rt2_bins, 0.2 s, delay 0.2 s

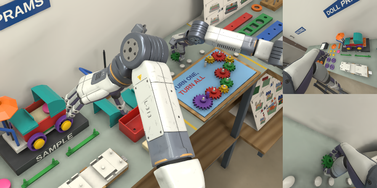R 424 -677 15, 0 0 -100, 52 -85 1, 29, tips 15 16 124, 15 76 126, 6 44 74, -10 40 66, -21 39 60. L 624 -1 420, 0 0 -100, -100 0 0, 96, tips 15 12 123, 21 -106 124, 4 -106 125, -13 -107 122, -28 -104 102. Base. Camera 484 548 1074, 5 -68 -73, -100 -9 1

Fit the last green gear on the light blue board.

0 128 128 130 128 128 128 226 128 134 127 129 123 127 128 128 126 128 128 126 128 128 127 128 128 128 128 128 128 0 128 128 128 128 128 128 128 128 128 128 128 128 128 128 128 128 128 128
